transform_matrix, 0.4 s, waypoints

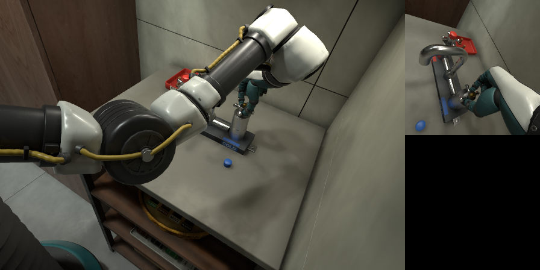R 585 -463 123, 0 0 -100, 77 64 0, 8, tips 16 31 124, 16 63 125, 7 45 63, -10 43 56, -22 42 51. Base. Camera 73 -540 500, 68 23 -70, 43 -90 11
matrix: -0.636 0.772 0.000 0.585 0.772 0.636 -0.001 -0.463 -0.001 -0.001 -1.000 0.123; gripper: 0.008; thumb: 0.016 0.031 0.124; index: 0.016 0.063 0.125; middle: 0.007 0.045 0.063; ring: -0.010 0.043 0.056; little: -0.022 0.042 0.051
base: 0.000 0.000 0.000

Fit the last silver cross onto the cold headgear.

matrix: -0.639 0.769 0.000 0.584 0.769 0.639 -0.001 -0.464 -0.001 -0.001 -1.000 0.120; gripper: 0.000; thumb: 0.017 0.047 0.119; index: 0.018 0.048 0.119; ring: -0.010 0.042 0.056; little: -0.021 0.041 0.052
